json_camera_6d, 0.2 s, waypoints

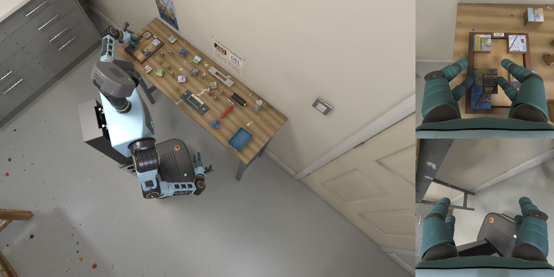R -33 150 1676, 9 -63 77, 58 67 47, 112, tips 19 -66 131, 19 66 131, -19 66 131, -19 -66 131. L -495 -684 1757, 47 -20 86, 73 63 -25, 54, tips 19 35 131, 19 -35 131, -19 -28 131, -19 31 132. Base. Camera 2324, -5 -32 -95
{"right": {"position": [-0.033, 0.150, 1.676], "rotation": [0.811, -0.402, -0.425, 0.577, 0.668, 0.470], "gripper": 0.112, "thumb": [0.019, -0.066, 0.131], "index": [0.019, 0.066, 0.131], "middle": [-0.019, 0.066, 0.131], "ring": [-0.019, -0.066, 0.131]}, "left": {"position": [-0.495, -0.684, 1.757], "rotation": [0.493, -0.750, -0.441, 0.733, 0.631, -0.254], "gripper": 0.054, "thumb": [0.019, 0.035, 0.131], "index": [0.019, -0.035, 0.131], "middle": [-0.019, -0.028, 0.131], "ring": [-0.019, 0.031, 0.132]}, "base": [0.000, 0.000, 0.000]}

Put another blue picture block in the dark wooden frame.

{"right": {"position": [-0.033, 0.150, 1.676], "rotation": [0.811, -0.402, -0.424, 0.577, 0.668, 0.470], "gripper": 0.112, "thumb": [0.019, -0.066, 0.131], "index": [0.019, 0.066, 0.131], "middle": [-0.019, 0.066, 0.131], "ring": [-0.019, -0.066, 0.131]}, "left": {"position": [-0.503, -0.690, 1.771], "rotation": [0.493, -0.751, -0.440, 0.736, 0.629, -0.251], "gripper": 0.054, "thumb": [0.019, 0.035, 0.131], "index": [0.019, -0.035, 0.131], "middle": [-0.019, -0.014, 0.128], "ring": [-0.019, 0.016, 0.129]}, "base": [0.000, 0.000, 0.000]}
